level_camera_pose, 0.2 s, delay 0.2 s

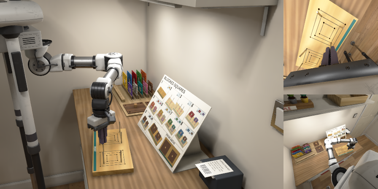R -163 612 979, -1 100 1, -67 0 -74, 3. Base. Camera 702, 0 38 92, 100 0 0
R459653495499600501433500426003 B500500500

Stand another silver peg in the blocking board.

R459655495499600501433500426000
